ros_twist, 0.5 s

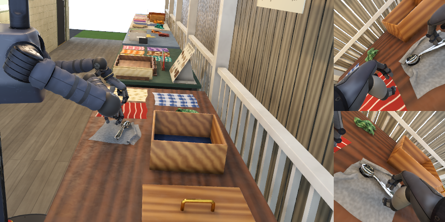R 429 81 71, 0 0 -100, 94 -33 0, 28, tips 15 25 124, 23 68 125, 6 68 125, -10 41 66, -21 39 59. L 491 276 100, 1 0 -100, -91 40 0, 27, tips 15 -26 124, 24 -68 125, 6 -68 125, -10 -40 66, -22 -39 60. Base. Camera 152 -1453 686, 32 89 -33, 95 -31 8

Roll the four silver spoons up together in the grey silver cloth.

right_twist: {linear: {x: -0.127, y: -0.051, z: -0.014}, angular: {x: -0.01, y: -0.02, z: 0.02}}
right_gripper: {position: 0.028}
right_thumb: {thumb_x: 0.000, thumb_y: 0.000, thumb_z: 0.000}
right_index: {index_x: 0.000, index_y: 0.000, index_z: 0.000}
right_middle: {middle_x: 0.000, middle_y: 0.000, middle_z: 0.000}
right_ring: {ring_x: 0.000, ring_y: 0.000, ring_z: 0.000}
right_little: {little_x: 0.000, little_y: 0.000, little_z: 0.000}
left_twist: {linear: {x: -0.068, y: -0.053, z: -0.063}, angular: {x: -0.01, y: -0.02, z: -0.21}}
left_gripper: {position: 0.028}
left_thumb: {thumb_x: 0.000, thumb_y: 0.000, thumb_z: 0.000}
left_index: {index_x: 0.000, index_y: 0.000, index_z: 0.000}
left_middle: {middle_x: 0.000, middle_y: 0.000, middle_z: 0.000}
left_ring: {ring_x: 0.000, ring_y: 0.000, ring_z: 0.000}
left_little: {little_x: 0.000, little_y: 0.000, little_z: 0.000}
cmd_vel: {linear: {x: 0.000, y: 0.000}, angular: {z: 0.000}}
